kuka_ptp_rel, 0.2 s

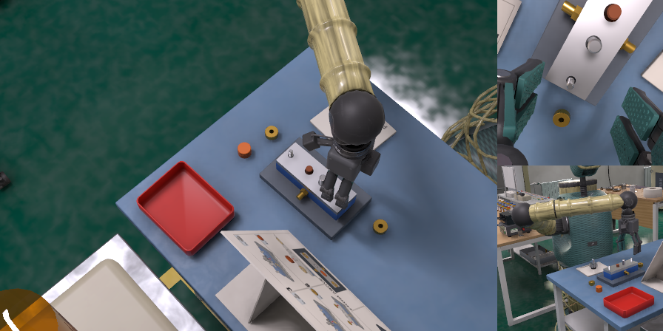R joints 112 23 88 101 -68 -93 -49, 659 71 123, 0 0 -100, -80 -60 0, 75. Torso joints 433. Camera 999 560 1360, -13 -43 -89, -93 38 -4

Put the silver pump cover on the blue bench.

PTP_REL {A1 0.22, A2 2.57, A3 -1.54, A4 -0.62, A5 -0.26, A6 0.29, A7 4.07}
